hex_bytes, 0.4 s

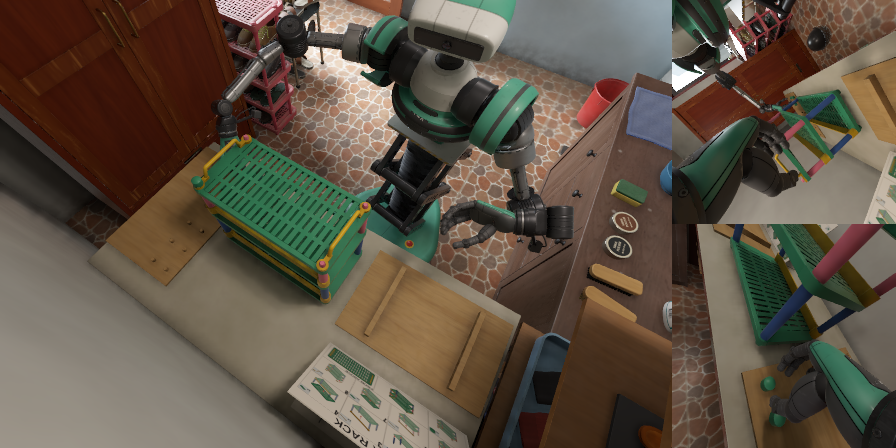R -315 936 689, 0 100 0, 20 0 -98, 38, tips 15 20 124, 24 73 125, 6 73 125, -10 40 66, -21 39 60. L 281 706 332, -87 22 -43, 37 -27 -89, 34, tips 15 -22 124, 21 -71 125, 4 -71 125, -13 -72 121, -27 -74 109. Base. Camera 1820, 1 89 46, 100 -1 0

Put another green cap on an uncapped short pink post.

8078008308008008009B1800800800800800800800800800800800800800800800800800800800800800A63800800800800800800800800800800800800800800800800800800
